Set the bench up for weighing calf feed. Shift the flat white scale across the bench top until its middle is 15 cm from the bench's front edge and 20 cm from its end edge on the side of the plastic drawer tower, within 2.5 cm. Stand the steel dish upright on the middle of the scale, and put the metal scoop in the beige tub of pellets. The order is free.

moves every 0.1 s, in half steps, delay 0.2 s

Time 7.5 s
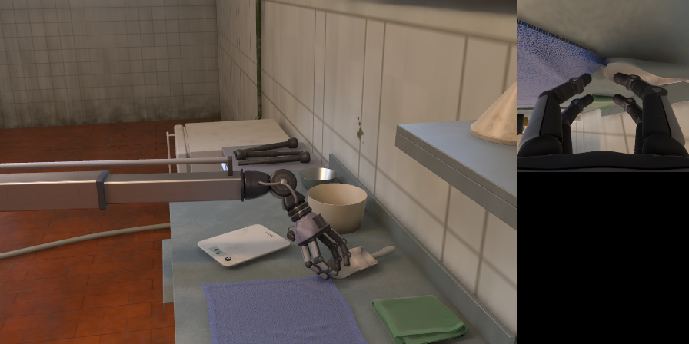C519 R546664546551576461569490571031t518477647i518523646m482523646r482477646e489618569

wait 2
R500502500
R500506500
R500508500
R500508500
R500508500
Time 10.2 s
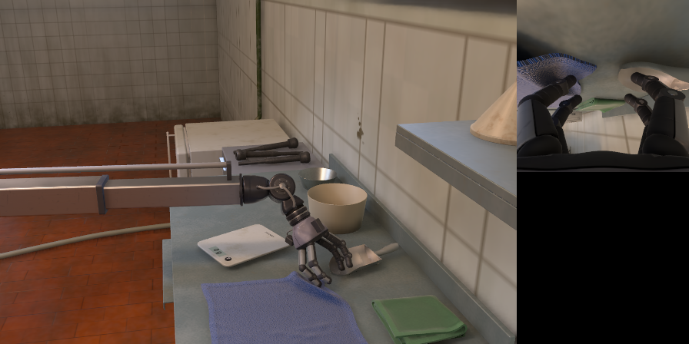C519 R545668545550576459570492571084t518452644i518552646m482543647r482457647e489621570

R500504494t503494501i500499500
R500504494t503498502i500495501
R500504494503502500500t503501502i500491501
R498506493t503503502i500488502
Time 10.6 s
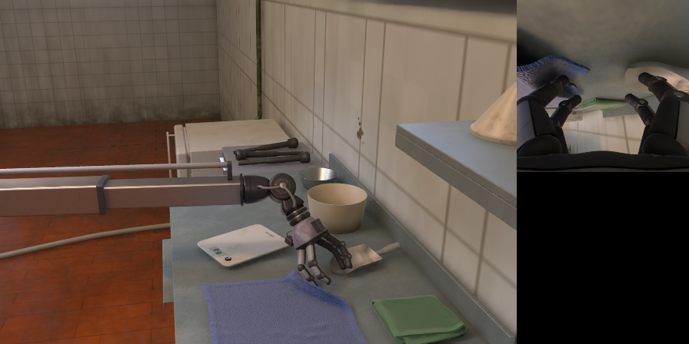C519 R544668545549576457570494571100t518444645i518559645m482544647r482456647e490622570

R500506494t503504501i500488501
R498506493t503505501i500488501
Rt503506501i500488501
R501506493t502506501i500488501
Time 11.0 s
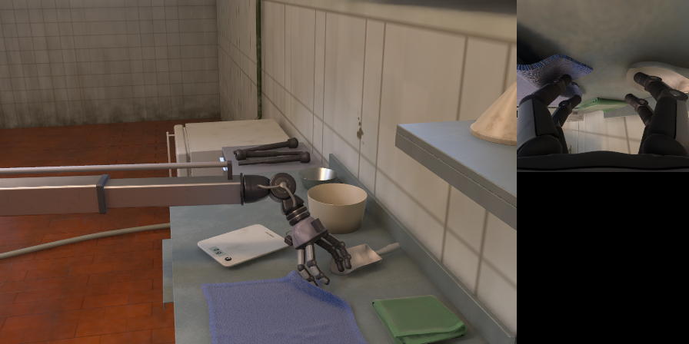C519 R544668544548576457571496571089t518448646i518552646m482544647r482456647e490621570

Rt502507501i500488501
Rt502507501i500488500
Rt502507501i500488500
Rt502508500i500488500
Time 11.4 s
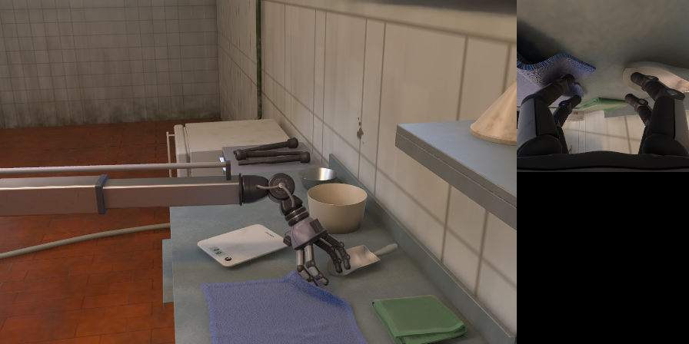C519 R543667543548576457571495571081t518451647i518548647m482544647r482456647e489621569

Rt502508500
Rt502508500i500489500
R507506501t502507500
R507500501500500494500t501506500i500493500m500497500r500503500
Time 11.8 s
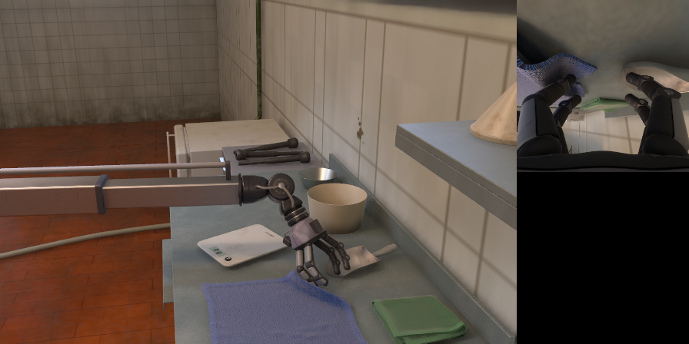C519 R543668543548576457571496571069t518454646i518539646m482544647r482456647e489621569

R506480503489500482500t500510500i500490500m500491500r500509500
R504454504480498471500t500513500i500495500m500488500r500512500
R500436511472488471500t499512500i500495500m500488500r500512500
R504438520469476480500t500504499i500493499m500494499r500506499
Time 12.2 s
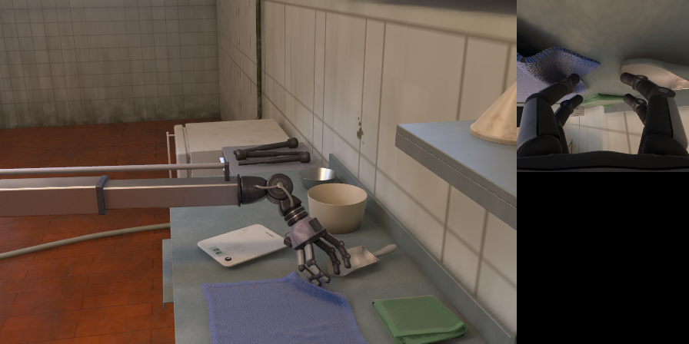C519 R544665543553570453570495571054t519462646i518532647m482539647r482461647e487622570

R513462531470464494500t500513497i500476494m500480495r500520495
R516482536472456507500t500502500i500499500m500497500r500503500
R516490539471452511500t500509499i500491498m500488498r500512498
R516490539469452510500t500496502i500511503m500506503r500494503
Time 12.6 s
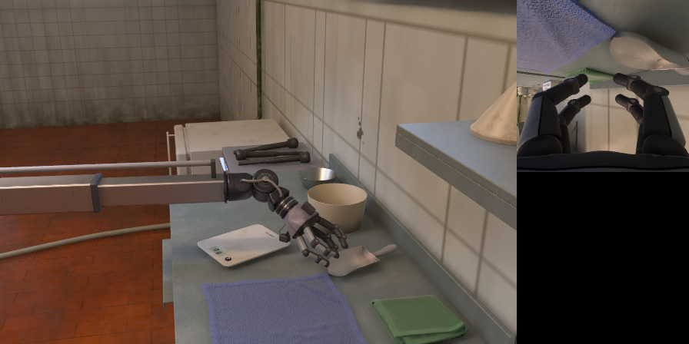C519 R546655548570554452554505584028t519474645i518518644m482523644r482477644e478621575

R517492543471452511500t500497501m500505501r500495501
R517498546474450511500
R516502550478448509500
R516502550478446509500
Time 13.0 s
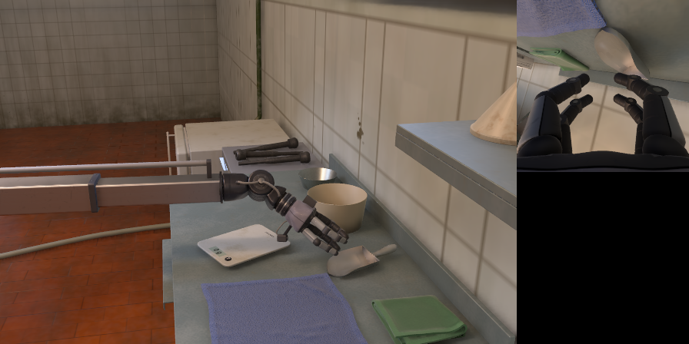C519 R550653558580551468520528594037t519473646i518526646m482526646r482474646e476622576

R517506543475450510500
R518512530471456511500
R513516515471468511500
R509516502478480509500
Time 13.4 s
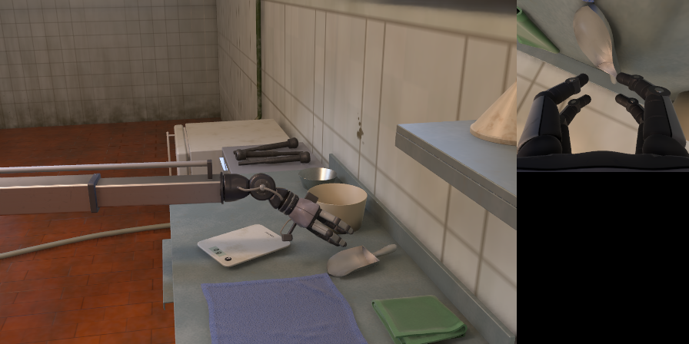C519 R553654568584553490482545588039t519472646i518527647m482528646r482472646e476621573

R504510498487490505500
R501504499
hold
hold
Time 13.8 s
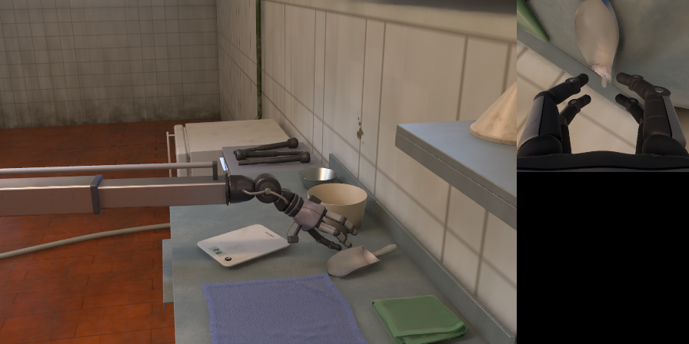C519 R555657569582557493469555577039t519472646i518527647m482528646r482472646e480622572

hold
R501502501500500503500i500499500
R506512500503500508500t500505500i500495500m500496500r500504500
R511524500505500513500
R513530498505498518500i500495500m500496500r500504500
R511530500505498518500t500504500i500496500m500496500r500504500
